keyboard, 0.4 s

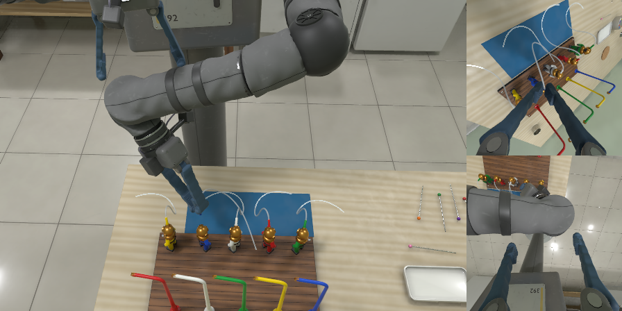R -166 464 558, 0 100 0, -97 0 -23, 124. L -75 712 416, 44 83 -35, 64 -56 -52, 3. Camera 1646, 0 80 61, 100 0 0

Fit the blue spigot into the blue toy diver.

L> f11 s9 k1 q1 x3
